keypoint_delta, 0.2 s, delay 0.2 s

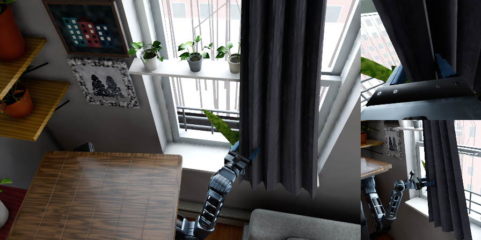R 183 1106 733, 60 0 80, 80 -1 -60, 71. Camera 2310, -8 77 63, 99 10 0

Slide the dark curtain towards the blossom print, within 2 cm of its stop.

R537499492516500488483499513
